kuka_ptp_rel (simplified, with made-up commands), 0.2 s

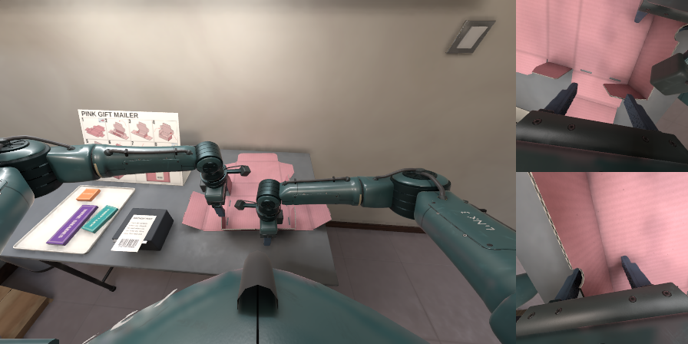R joints 69 20 -99 97 66 -77 -9, 391 -30 13, 3 0 -100, 100 1 3, 68. L joints 83 34 -101 104 74 -74 -16, 456 116 100, 14 -1 -99, -99 -2 -14, 85. Torso joints 383. Base. Head 0 44. Camera 107 0 565, 72 0 -69, 0 -100 0

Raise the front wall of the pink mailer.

R: PTP_REL {A1 0.09, A2 -0.25, A3 0.31, A4 -1.25, A5 0.14, A6 0.22, A7 -0.97}
R: GRIP(55.4)
L: PTP_REL {A1 0.48, A2 -0.58, A3 0.66, A4 -2.27, A5 2.33, A6 -0.57, A7 -2.28}
L: GRIP(100.0)
